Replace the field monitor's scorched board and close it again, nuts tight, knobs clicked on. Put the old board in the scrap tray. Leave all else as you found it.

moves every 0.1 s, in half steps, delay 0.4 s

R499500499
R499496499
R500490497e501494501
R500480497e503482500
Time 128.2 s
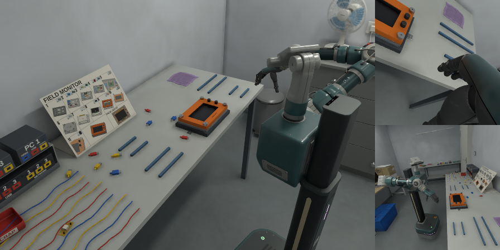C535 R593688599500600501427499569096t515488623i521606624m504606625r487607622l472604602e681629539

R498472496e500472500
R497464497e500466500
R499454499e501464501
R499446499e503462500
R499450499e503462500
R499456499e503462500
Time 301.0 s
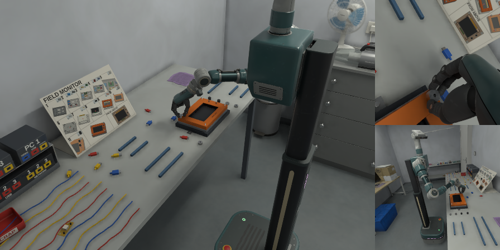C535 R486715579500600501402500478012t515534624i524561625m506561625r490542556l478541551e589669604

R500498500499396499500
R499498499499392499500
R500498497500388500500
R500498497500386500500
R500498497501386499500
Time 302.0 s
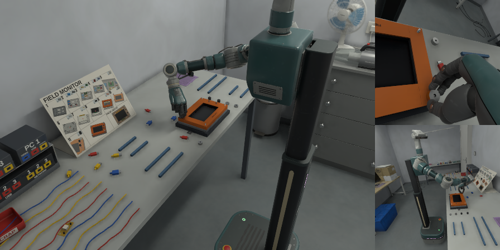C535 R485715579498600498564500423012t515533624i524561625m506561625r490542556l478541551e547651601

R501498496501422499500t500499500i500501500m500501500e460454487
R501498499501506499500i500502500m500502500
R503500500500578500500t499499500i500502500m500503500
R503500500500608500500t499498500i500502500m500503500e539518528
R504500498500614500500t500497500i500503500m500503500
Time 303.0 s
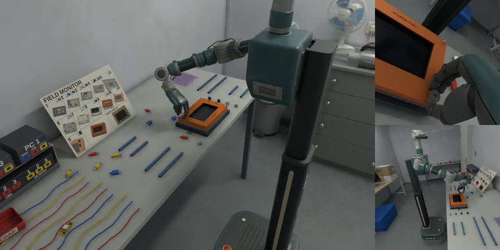C535 R485715579499600500553500415023t514528624i524566626m506566625r490542556l478541551e544645603

R503500497500612500500r500499505l500500503
R501498496500602503500r500501503l500500502
R501498496500594503500r500500502
R501498493499590501500t500499500r500500502l501500501e560512506
R501498493499588501500l501500501e557542485
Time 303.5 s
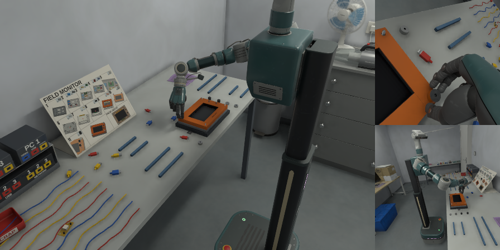C535 R485715579500600500464500407024t515527624i524566626m506567625r490540563l478540557e569649615

R500498492500588503500e555576458
R500498494501594501500l500499501e547600432
R500500497500602500500
R500500500500608500500
R499498499503612500500
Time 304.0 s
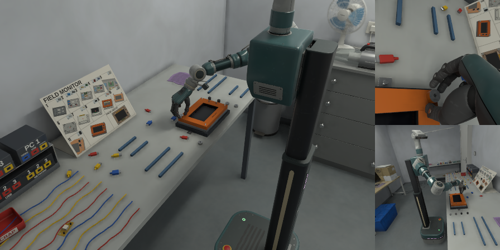C535 R485715579500600500407500463025t515526624i524566626m506567625r490540566l479540559e585657614

R498500496503614500500
R498500496501614499500
R500500497501614499500
R501500496501614499500t500502500i500496500m500498500e419526408
R503500494501614499500t500505500i500494500m500495500e412508418
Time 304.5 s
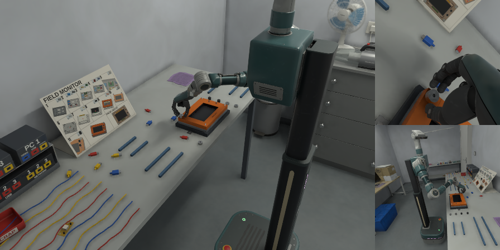C535 R486715579500600500417500556025t515526624i524566626m506567625r490540566l479539560e585679592

R501500496501606499500i500494500
R500500494500568497500t500504500i500494500m500495500
R501500493500526497500t500499500i500494500m500495500
Rt500502499i499497499m500498499
Rt501510497i498495497m500496497r500500498l500501498
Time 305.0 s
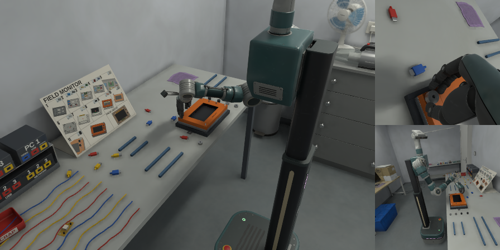C535 R486716579499600499503501600017t515530624i524561626m506563625r490540566l479539560e566685568

Rt502518495i498493497m500495497r500500497l501500497
R501498496501492499500t502518495i498491497m500494497l501501497
R501498499500454500500t502513496i498492497m500494498r500500497l501501497
R500498500500414500500t501509497i498493497m500495498r500500497e563498573
R501498499500392500500r500500497l500500498
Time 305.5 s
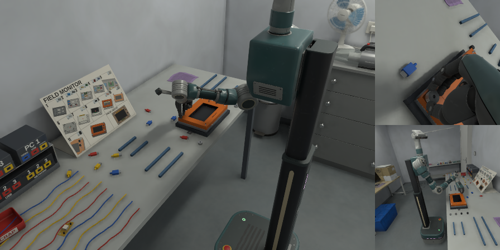C535 R486716578500600499515501599013t515532624i524560625m506561625r490540565l479539558e563685565

R501498499500388500500t501512497i499493498r500500497l500500498
R501498499500386500500t501514496i499492498m500495498l500500498e573460601
R501498499500386500500t500516495i498491497m500494498r499501497l500501498
R501498499500386500500
R501498499500388500500i498490497l500501499
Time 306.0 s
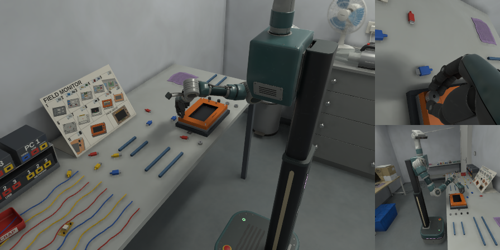C535 R486716579501600500446500584013t516532624i524560625m506560625r491540560l479540554e578683582

R501500499499394501500m500493497r500501499l500501499
R501500499497398500500
R501500499499404499500e474428558
R500500500499408499500r500501499e455424551
R500500500499410499500e446438534
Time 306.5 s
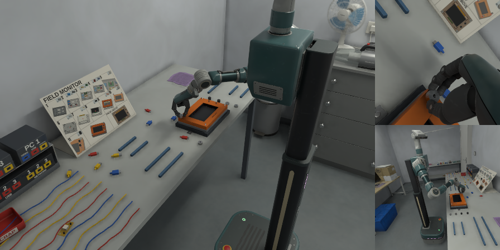C535 R485715579500600501400500498012t515533624i524560626m506561625r490541557l478542552e588667606

R499500501499408501500
R500500500499406501500
R499498499500400500500
R499500499501392499500
R499500499501388499500
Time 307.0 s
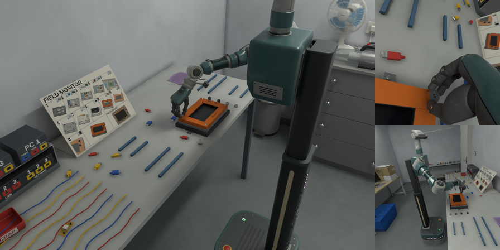C535 R485715579499600501436500423012t515533624i524560626m506561625r490542556l478542551e577651616

R499500499501386499500
R499500499501386499500e395474449
R499498499501386499500
R500498497501386499500
R498498496501386499500t501512496i498492497m500494497r500501500
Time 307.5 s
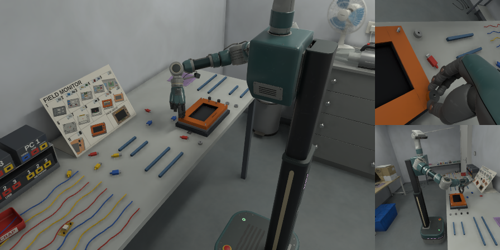C535 R485715579498600499527500404012t515533624i524560626m506561625r490542556l478542551e554650607

R498498496503386500500t501505499i499497499m500497499e446474461
R498498496503392500500t500499500i500501500m500501500r500499500e457462476
R500498497503460500500i500501500r500499500
R501500499501548499500t499499500i500501500m500502500
R503500500501600499500t499498500i500501500m500502500e528514520
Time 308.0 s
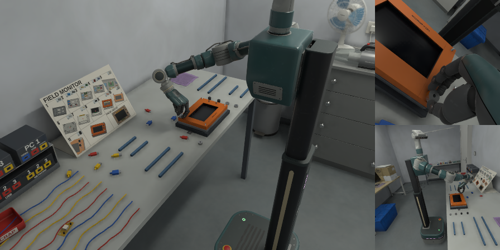C535 R485715578499600498599501484013t516532624i524561626m506561625r490543556l478542551e535643596

R501500499500612500500t500496500i500504500m500504500
R501498499500614500500t500496500m500503500
R503498497500614500500t500498500
R503498497500612500500i499502499r500499502l500500502
R503498497499612501500t501500500r500499506l501498505
